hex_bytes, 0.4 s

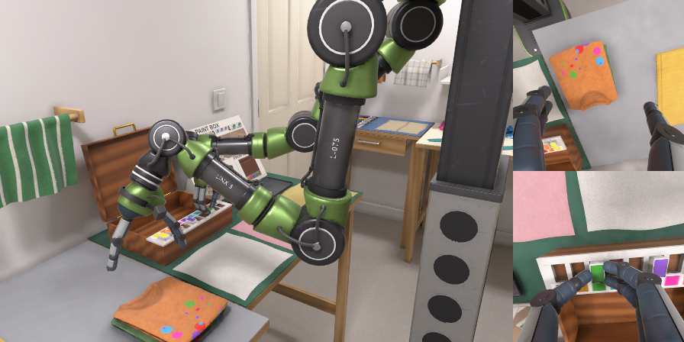R -168 554 1184, 0 100 0, -55 0 -83, 14, tips 0 -17 145, 12 14 146, -12 14 146. L -232 431 715, 0 100 0, -80 0 -60, 126, tips 0 75 145, 12 -74 147, -12 -74 147. Base. Camera 640, -1 34 94, 100 2 0

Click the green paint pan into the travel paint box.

8067F883B800800800FFF800800800800800800800800800800800800800800800000800800800800800800800800800800800800
